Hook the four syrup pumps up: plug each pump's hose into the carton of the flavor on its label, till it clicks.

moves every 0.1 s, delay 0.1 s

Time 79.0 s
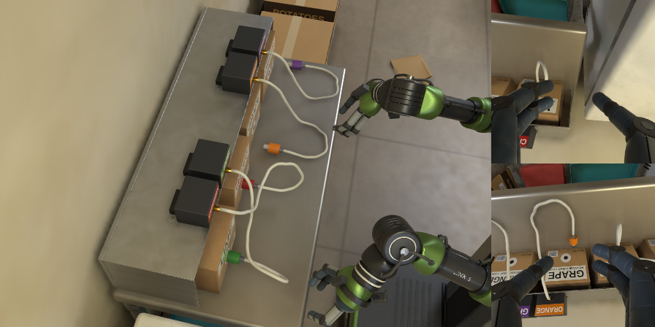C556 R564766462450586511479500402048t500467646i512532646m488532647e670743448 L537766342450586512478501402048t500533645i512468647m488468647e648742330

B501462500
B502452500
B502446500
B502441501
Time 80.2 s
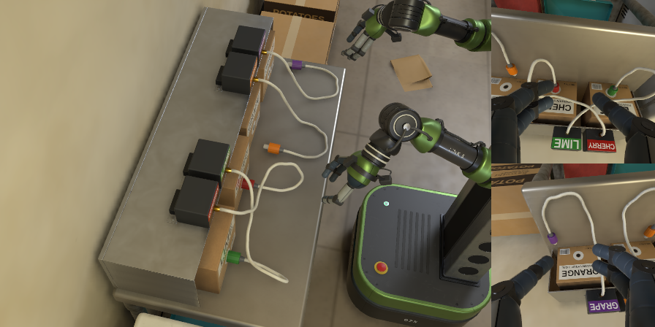C556 R577766533450586510479499402048t500467646i512532646m488532647e682743516 L550766412450586511478500402048t500533645i512468647m488468647e661742397

B501474500
B500485500
hold
hold
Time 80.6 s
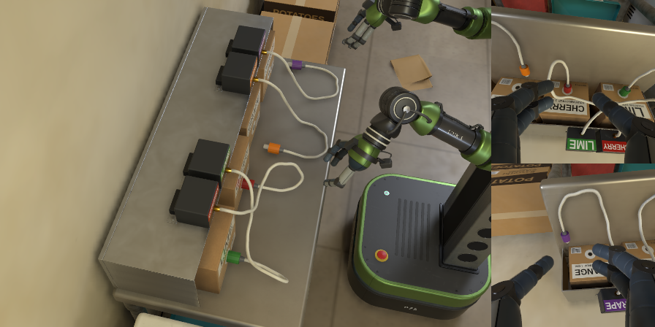C556 R578766542450586510479499402048t500467646i512532646m488532647e684743528 L552766422450586511478500402048t500533645i512468647m488468647e663742409

hold
hold
hold
R497504504 L498503507
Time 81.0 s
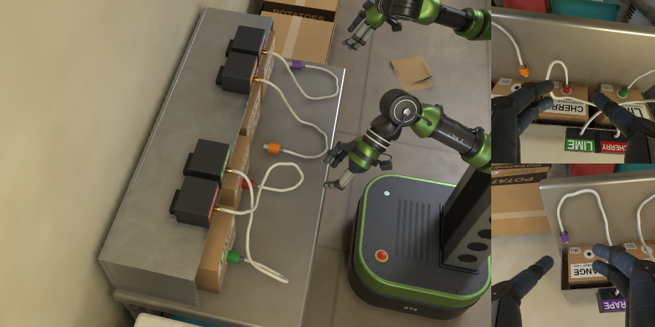C556 R578766540450586511479500402048t500467646i512532646m488532647e684743527 L552766420450586511478500402048t500533645i512468647m488468647e663742409

R492510505500499499500 L495508512500500499500
R482520508500498498500 L488517524499501498500
R473530512500498497500 L481525535499502497500
R465541517499497495500 L475532546499502496500
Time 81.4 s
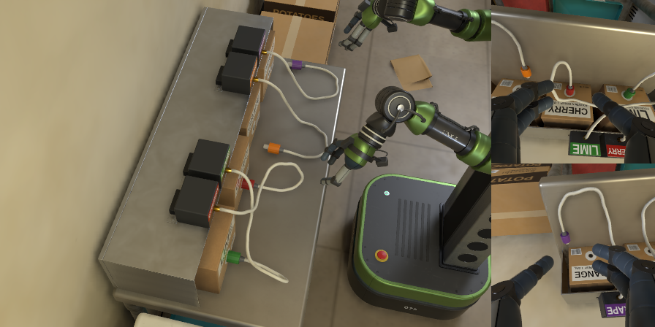C556 R576769542450586510480500402048t500467646i512532646m488532647e683744527 L551768424450586511478500402048t500533645i512468647m488468647e661743408

R460547521499497495500 L472537553499502495500
R457550523499496494500 L471539557499502495500
R456551523499496495500 L471540559499503495500
R458548521499497495500 L471540559499503495500
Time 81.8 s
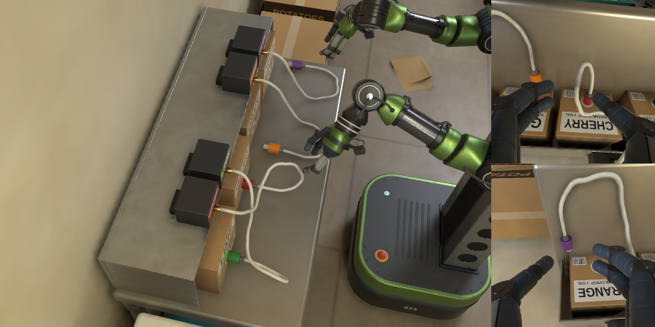C556 R564783548455589507483500401048t500467646i512532646m488532647e671746524 L542780440455589511476499403048t500533645i512468647m488468647e646746411

R463543519500497495500 L471539558500503495500
R472533514 L473537555500503495500
R480523510500498498500 L475534550500502496500
R489513506 L481527540500502497500
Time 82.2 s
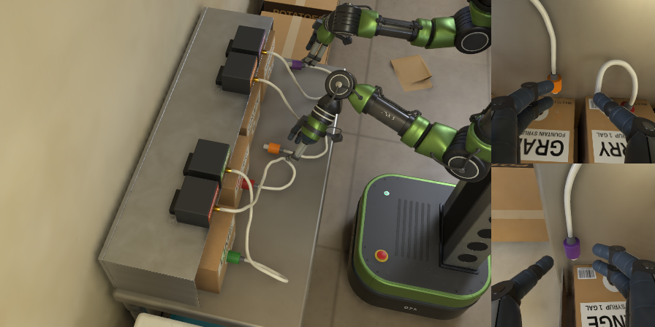C556 R551799555460592505487500401048t500467646i512532646m488532647e657747525 L532795461461591510473499404050t500535646i512468647m488468647e631747420

L487519529
L493510516500501499500
hold
hold
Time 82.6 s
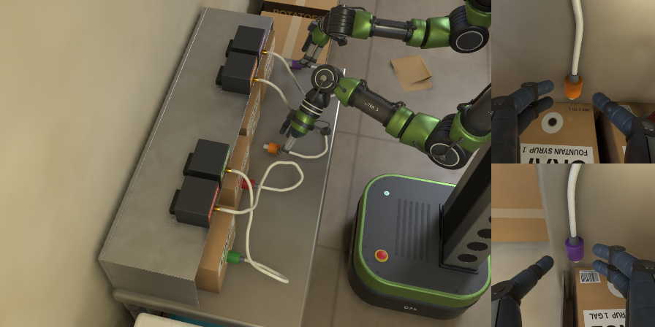C556 R548801557461592505488500401048t500467646i512532646m488532647e654747525 L528801470463592510472500404048t500533645i512468647m488468647e622745428

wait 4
R501499499
hold
R501500498
L501500499
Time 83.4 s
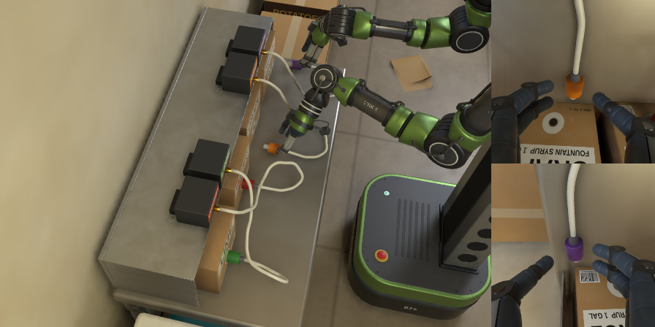C556 R548801556461592505488500401048t500467646i512532646m488532647e654747525 L527801470463592511472500404048t500533645i512468647m488468647e621745428

R501500499
hold
L501499499
hold
R500501500t500503500i500498500m500498500 L500501500t500497500i500502500m500502500
R498505500t500513497i500491498m500491498 L498505500t500488497i500510498m500509498
R495512500t500505499i500497500m500496500 L495513501t500496499i500504499m500503499
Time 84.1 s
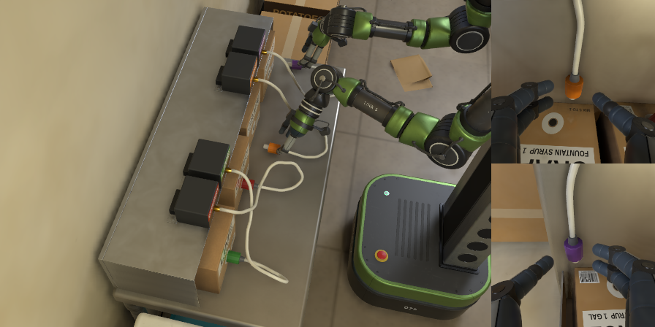C556 R549802556461592505488500401048t500467646i512532646m488531647e654747525 L527801470463592511472500404048t500533645i512468647m488468647e621745428

R492519500t500514496i500489498m500489498 L491521502500499500500t500486497i500512498m500511498
R491522499t500495501i500502501m500503501 L490524502t500504502i500497501m500498501
R492520499 L491521502
R495514500 L494514501t500508502
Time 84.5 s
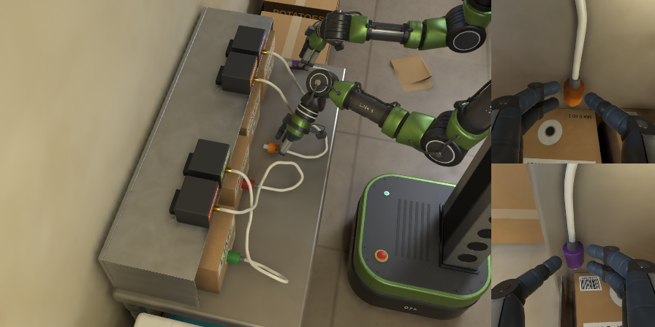C556 R546807556461592505488500401028t500478643i512524645m488523645e651746526 L525807471463592510472500404029t500522644i512477645m488476645e619744430

R498507500t500496501 L497507500
hold
hold
Rt500504500i500496500m500495500 Lt500495500i500505500m500504500
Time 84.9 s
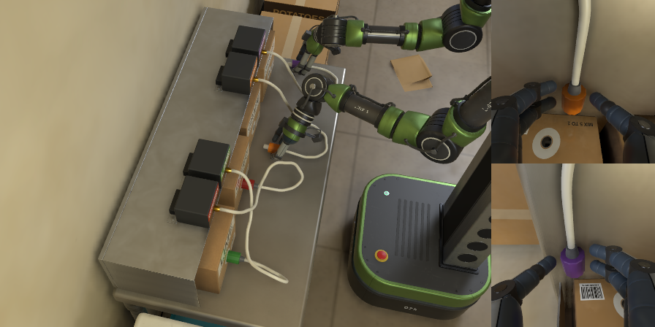C556 R545811556461592505488500401042t500470645i512528646m488529647e649746526 L523811471463592510473500404041t500530646i512471647m488471646e617744431

hold
Rt500504500i500496500m500495500 Lt500495500m500504500
Rt500504500i500496500m500495500 Lt500495500i500505500m500504500
Rt500504500i500496500m500495500 Lt500495500i500505500m500504500
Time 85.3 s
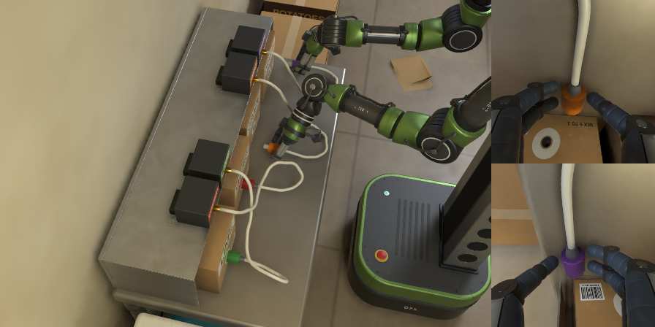C556 R545811556461592505488500401034t500473645i512525646m488525647e649746526 L523811471463592510473500404033t500525646i512475647m488475646e617744431

Rt500504500i500496500m500495500 Lt500495500i500505500m500504500
Rt500504500i500496500m500495500 Lt500497500i500502500m500504500
Rt500499500i500496500m500499500 Lt500500499i500499500m500501500
Rt500501500i500501500 L501500500t500488496i500509497m500508498
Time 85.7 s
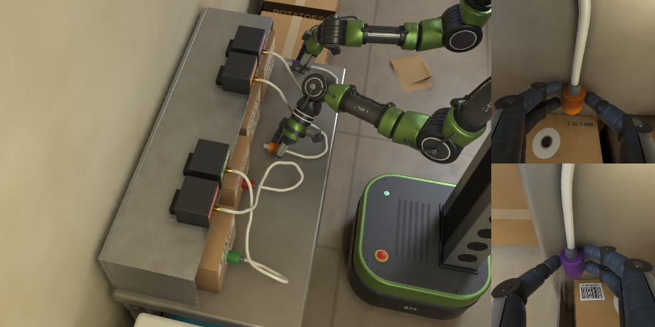C556 R545811556461592505488500401027t500477645i512521646m488520647e649746526 L523810471463592510473500404027t500522646i512478647m488478647e617744431

Rt500512496i500492498m500491497 Lt500476489i500518493m500516494
Rt500524490i500484494m500482493 Lt500468484i500526489m500524490
Rt500531484i500476490m500475489 Lt500471485
Rt500529486m500475489
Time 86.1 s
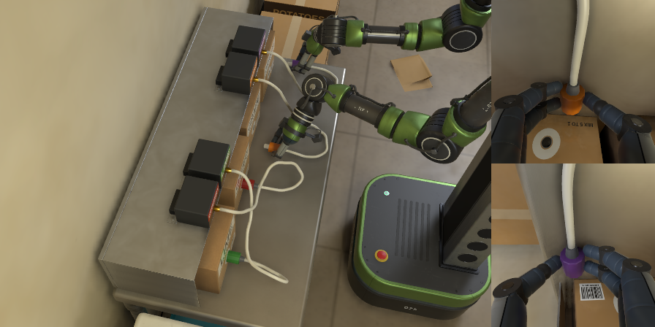C556 R545811556461592505488500401024t500479645i512520646m488520647e649746526 L523811471463592510472500404023t500519644i512479646m488479646e617744431

Ri500476490m500474489
Rt500527487 Lm500524490
Ri500475490
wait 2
R502498499497500500500 L501496496
R505495498493500501500 L500492490
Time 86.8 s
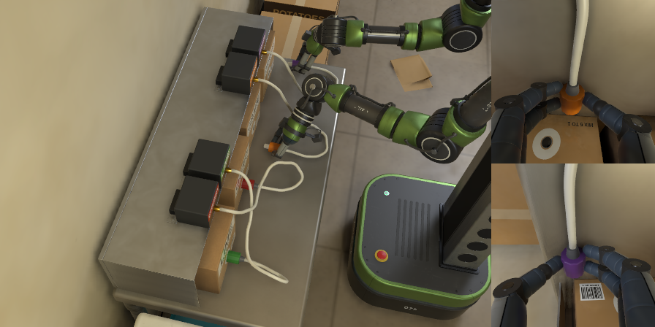C556 R545811556461592505488500401022t500480644i512520646m488520646e649746526 L523811471463592510472500404023t500519644i512479646m488479646e617744431

R509490497485501502500 L499486481503499500500
R514486495478502503500 L498483472506498499500
R518482494471502504500 L497485464511496498500
R519479493468502505500 L497488461514495498500
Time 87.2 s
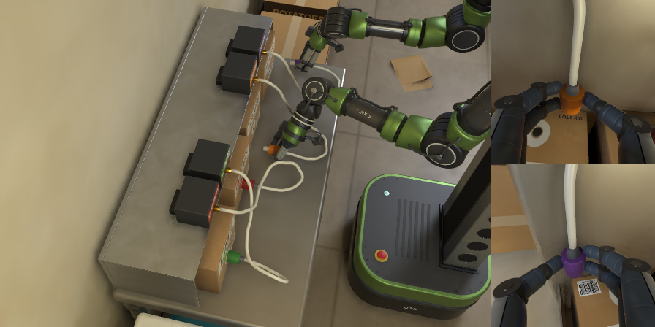C556 R548808555459590490486482403022t500480644i512520646m488520646e652746526 L523807465464592513474504404023t500519644i512479646m488479646e619745428

R518479491466502505500 L497492466514495498500
R516480487465503505500 L498494474512496498500
R514481479467503505500 L499496484
R511483468471502504500 Lt500473487
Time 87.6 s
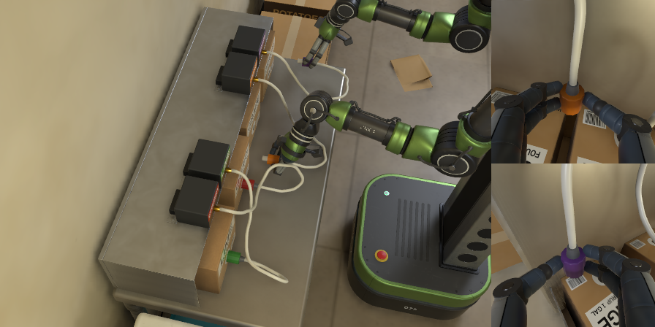C556 R552802552453580463486452414022t500480644i512520646m488520646e656747526 L521804456465591524478517404023t500519644i512479646m488479646e623746423

R504486451478501504500
R498491436484501502500
R493495426488501502500
R491497422491500501500
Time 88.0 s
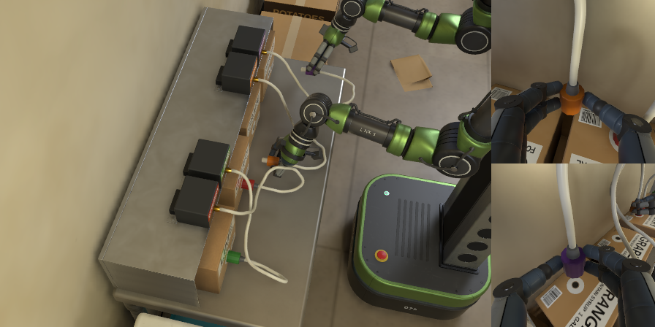C556 R553797535448564443487428432022t500480644i512520646m488520646e660747524 L521804454465590526480520404023t500519644i512479646m488479646e623746422

R489498420492500501500
R489498420492500501500t500526488i500475489 L500500499501500500500
R489499420492500501500
R488499420492501501500
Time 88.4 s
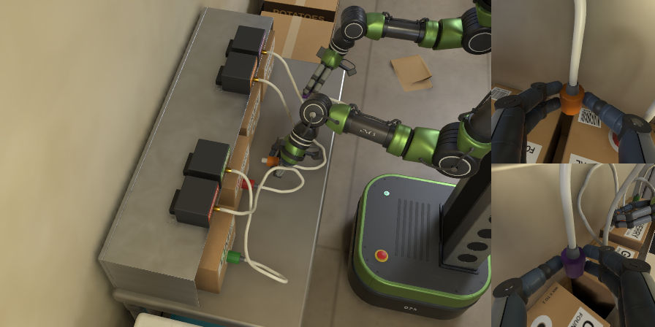C556 R549797509447558438487422438022t500480644i512520646m488520646e662747524 L521804454465590527480520404023t500519644i512479646m488479646e623746422

R485500421491501502500 L501499500
R479503425491501502500
R466508442493501502500
R455513462496502502500t500528486i500477490m500475489
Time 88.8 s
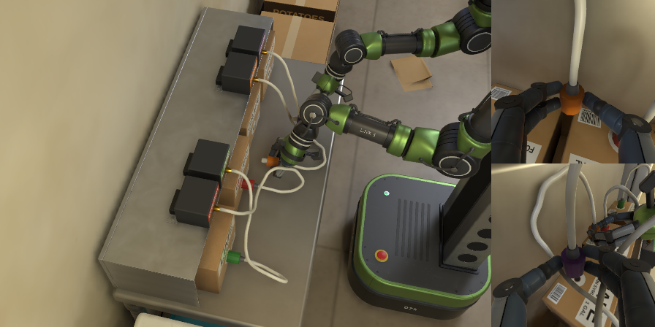C556 R543797485446551433488417446022t500480644i512520646m488519646e658747524 L521804454465590527480521404023t500519644i512479646m488479646e623746422

R447516485498502503500
R448516501500502503500
R457511510
R468507512
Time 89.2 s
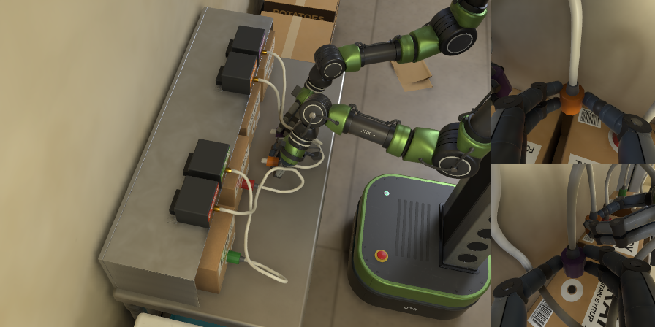C556 R527802480443548433489415448022t500480644i512520646m488520646e642745522 L521804454465590527480521404023t500519644i512479646m488479646e623746422

R481503508
hold
hold
L501499500500501500500
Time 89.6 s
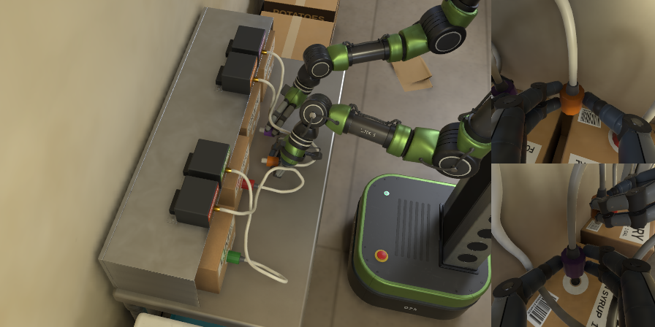C556 R520804482442548434490415448022t500480644i512520646m488520646e634743521 L521804454465590527480521404023t500519644i512479646m488479646e624746422

R500499501 Lt500474488i500526489m500525489
hold
hold
R498499501
R494499502
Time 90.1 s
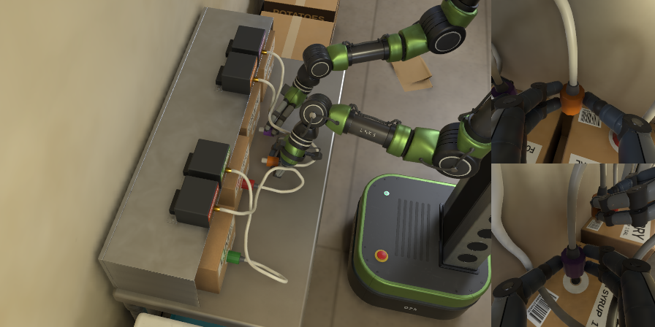C556 R520804483442548434490416448022t500480644i512520646m488520646e634743521 L521804454466590527479521404023t500519644i512479646m488479646e624746422

R490498503
R488498503
R488499503
R489498503
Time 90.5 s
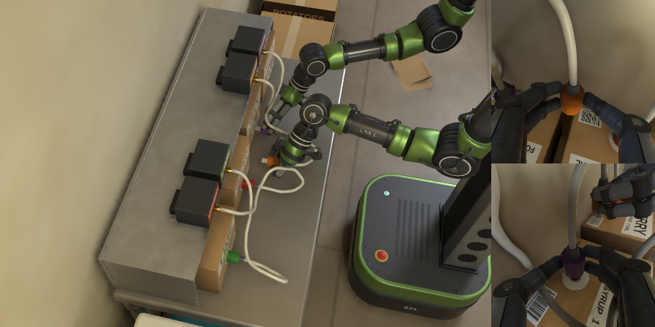C556 R517803483442548434490415448022t500480644i512520646m488520646e632742521 L521804454465590527479521404023t500519644i512479646m488479646e624746422

R490499503
R490499503
R489499503 Lt500472485i500525490m500523491
R488499503
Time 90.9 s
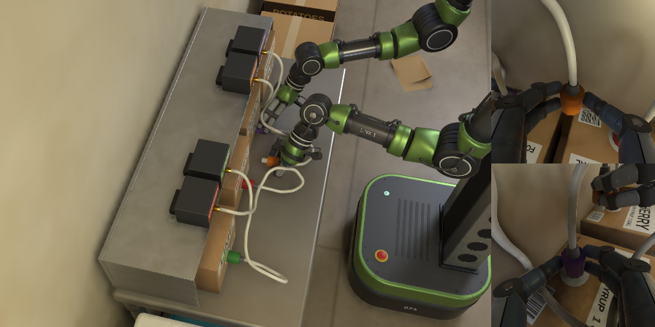C556 R514803484443548434490415448022t500481644i512520646m488520646e628741521 L521804454465590527479521404023t500519644i512479646m488479646e624746422

R489499503 L500500500
R488499503
R489498503
hold
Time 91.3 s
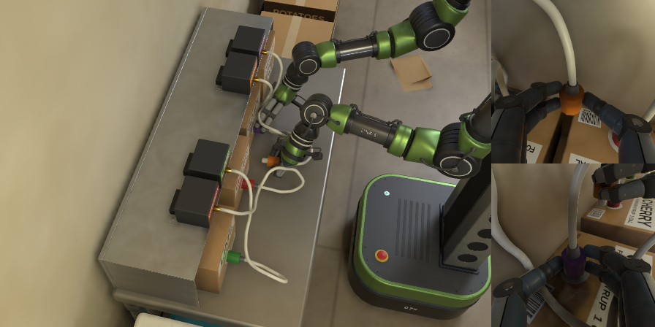C556 R513804485443548434490416447022t500481643i512521646m488520646e626740521 L521804454465590527479521404023t500518644i512479646m488479646e623746422

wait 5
R497498501
R500498500
R502498500
R504498499
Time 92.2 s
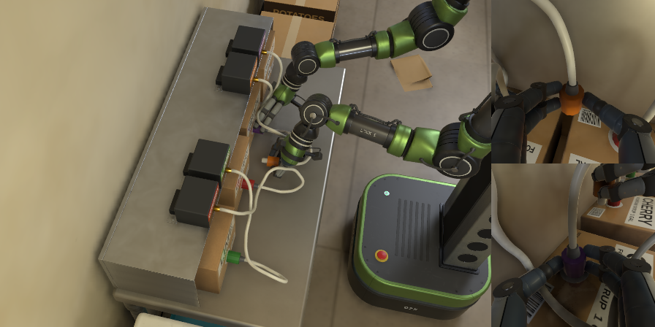C556 R512803485443548434490416447022t500481643i512521646m488520646e625740521 L521804454465590527479521404023t500518644i512479646m488479646e623746422

hold
hold
hold
hold
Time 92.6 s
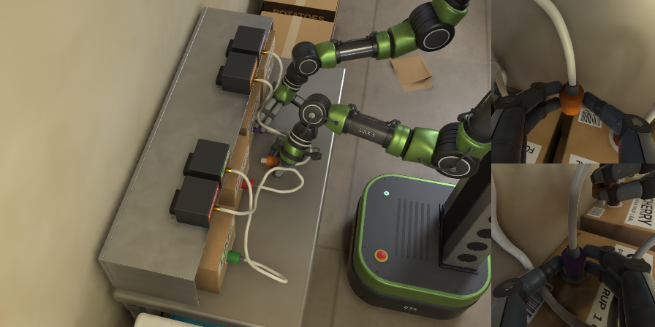C556 R512803485442548434490415448022t500481643i512521646m488520646e626741521 L521804454466590527479521404023t500518644i512479646m488479646e623746422

R503499500
hold
hold
hold
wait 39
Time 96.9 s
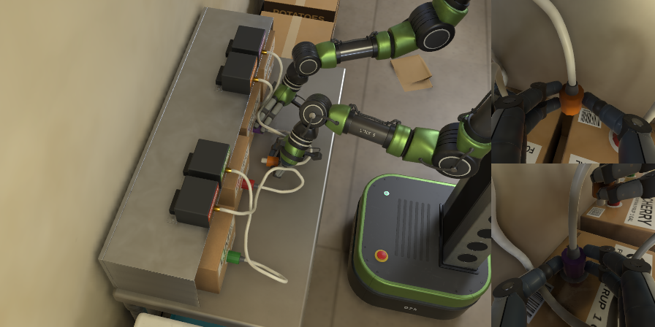C556 R512803485442548434490415448022t500481643i512521646m488520646e627741521 L521804454466590527479521404023t500518644i512478647m488479646e624746422

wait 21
R501499500500500500500
hold
hold
hold
hold
R501499500
hold
hold
Rt500527487i500476490
Rt500522490i500481492m500480492
Rt500506498i500495498m500494498
Rt500490502i500508500m500508500
Rt500486502i500511500m500512500
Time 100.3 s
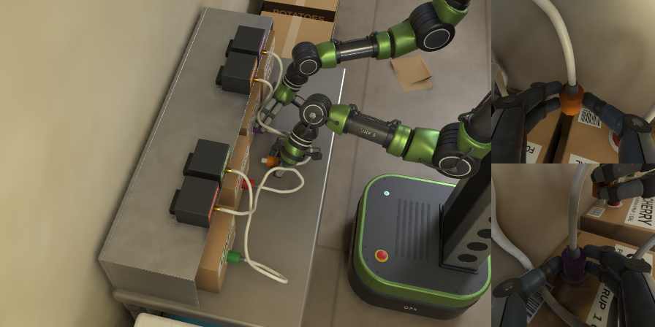C556 R512803485442548434490415448023t500481643i512521646m488520647e626741521 L521804454465590527479521404023t500518644i512478647m488479646e624746422

Rt500485502i500512500m500513500
Rt500486501i500508500m500512500
Rt500489501i500503501m500508500
Ri500500501
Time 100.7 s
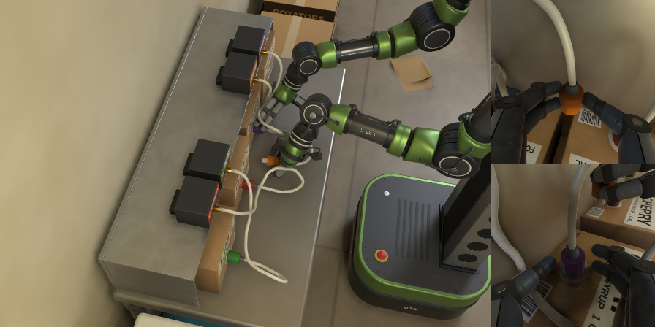C556 R512803485442548434490416447047t500468645i512532646m488532647e626741521 L521804454465590527479521404023t500518644i512478647m488479646e624746422

R506498502i500499500 L505498499502500499500
R513495504499500499500t500496500 L512497498506500499500
R523489509t500497500m500500499 L527495496513500497500
R531483512t500498500m500499500 L542492494520501496500
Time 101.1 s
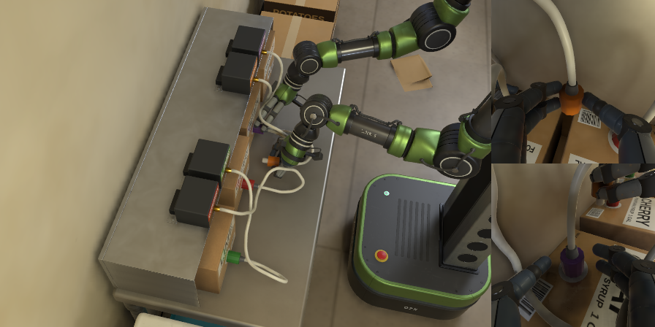C556 R513802485442548434490416447054t500463646i512532647m488536647e628741521 L522804454466590529480523405023t500518644i512478647m488479646e625746421

R541475513t500499500m500498500 L556489492527501495500
R551467511t500501500m500498500 L565487492531501494500
R559461511t500502500m500497500 L567486498533500494500
R564458512t500503500 L563486508533500494500
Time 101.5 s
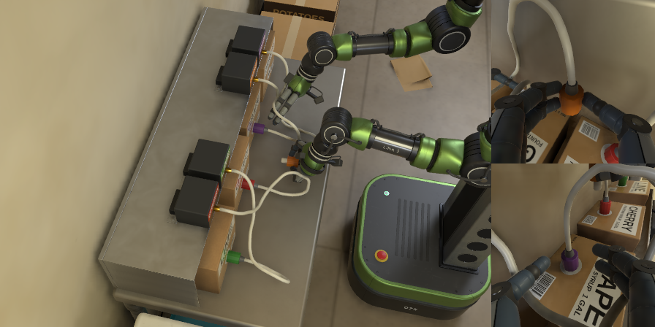C556 R525796488442548434489416448054t500462646i512532647m488535646e641745523 L537801452471581551481547414023t500518644i512478647m488479646e640747415

R563459520504499500500t500503499m500498500 L554489528527500495500
R561462531510500499500t500503499 L543492548519501496500
R554467544518500498500 L533495564512501497500
R547472555524501498500t500501500 L525497573508501498500
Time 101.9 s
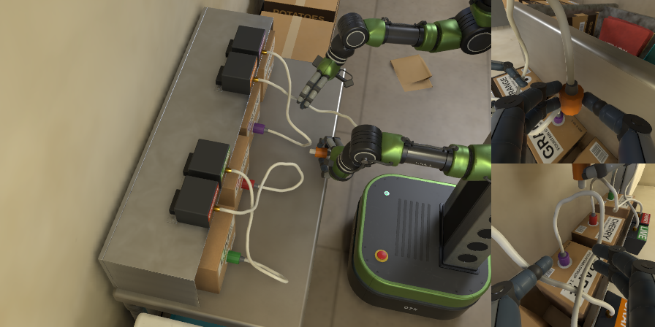C556 R545783494442551436488418444049t500466645i512532646m488532646e661747525 L556797458475564573485572432023t500518644i512478647m488479646e657744413

R541477562529502497500 L522498577507501499500
R537480567531502497500 L520498579506501499500
R535481568531502497500 L520498580506500499500
R535482569531502496500 L519499580506500499500
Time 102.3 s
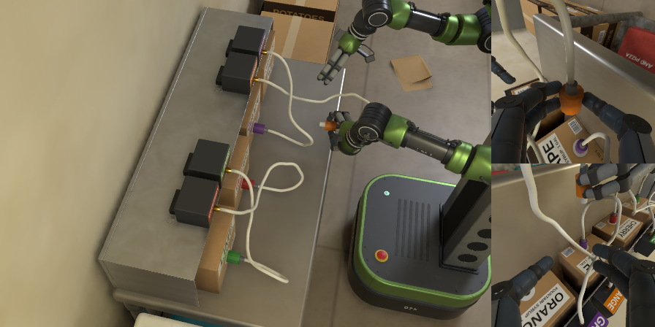C556 R559776512444569454485437424048t500467645i512532646m488532646e672746525 L564796482477558578487578439023t500518644i512478647m488479646e654744406

R535483570532502496500 L518499581506501499500
R535483570532503496500 L516499581506501499500
R534484567531503497500 L505500578506501499500
R531484563529502497500 L491503574506501499500
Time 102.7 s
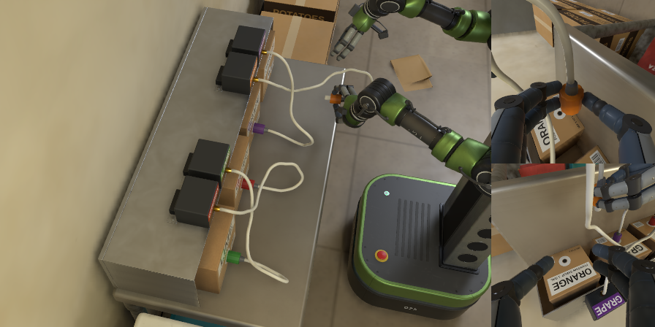C556 R569772532446581477482463409048t500467645i512532646m488532646e679745523 L569796504477554581488581443023t500518644i512478647m488479646e643746409

R526487552525502497500 L471506561505502500500
R520490539519501498500 L454509545503503500500
R513494524512501499500 L441510530501503501500
L433511519500503501500
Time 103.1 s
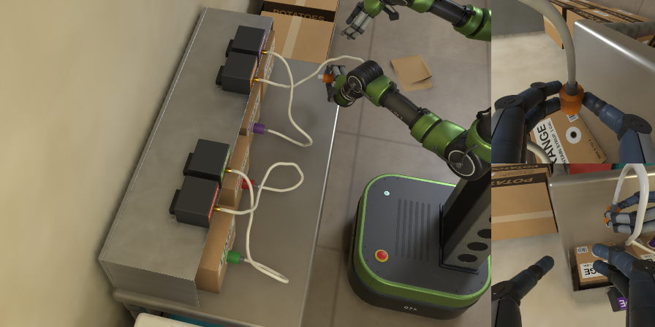C556 R579767553449586505479494402048t500467645i512532646m488532646e685743521 L564798528480548585488585449023t500518644i512478647m488479646e631746423

L433510513500502501500
L437509508500502501500
L448507504
L461504501
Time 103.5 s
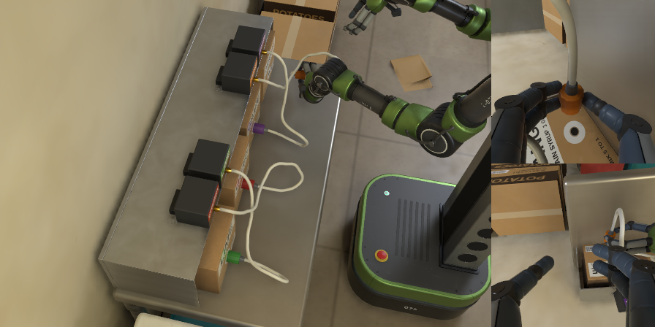C556 R581766556450586510479499402048t500467645i512532646m488532646e687743520 L543802535482548586485585450023t500518644i512478647m488479646e616743436

L475502499499500501500
hold
hold
hold
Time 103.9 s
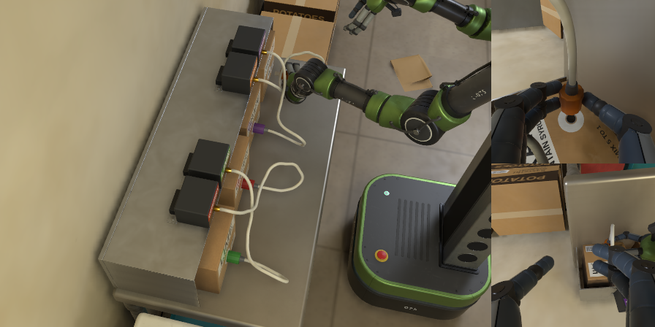C556 R581766556450586510479499402048t500467645i512532646m488532646e687743520 L532804535482548586484585450023t500518644i512478647m488479646e608739441

hold
hold
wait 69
L498499499
L494499500
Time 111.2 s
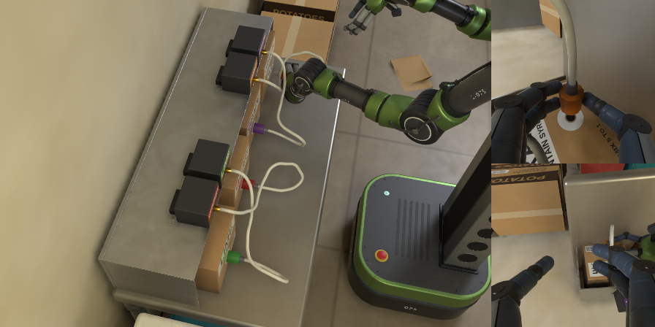C556 R581766556450586510479499402048t500467645i512532646m488532646e687743520 L532804535482548586484585449023t500518644i512478647m488479646e608739441

L490499500
L488500501
L489500501500499500500
L489499501
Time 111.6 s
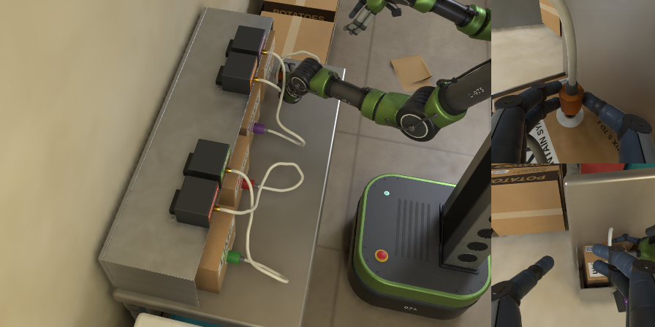C556 R581766556450586510479499402048t500467645i512532646m488532646e687743520 L529804536482548586484585449023t500518644i512478647m488479646e605738443

L490499501
L490498501
L490499501
L488498502
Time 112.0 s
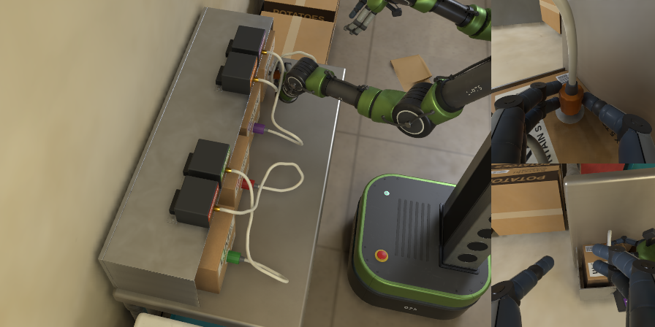C556 R581766556450586510479499402048t500467645i512532646m488532646e687743520 L526804536481548586484585449023t500518643i512478647m488478646e603736444

L489499502
L488498502
hold
hold
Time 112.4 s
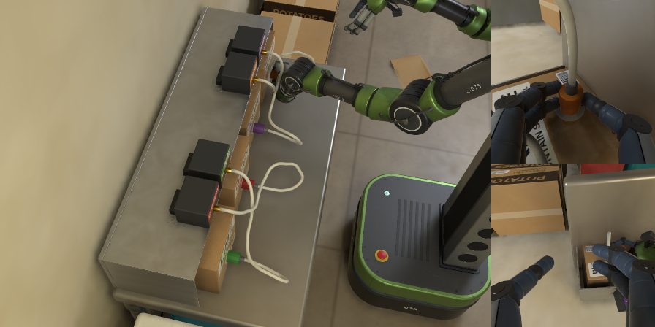C556 R581766556450586510479499402048t500467645i512532646m488532646e687743520 L525804537481548586484585449023t500517643i512478647m488478646e601735446

hold
hold
L497498500
L500498499
L502498499
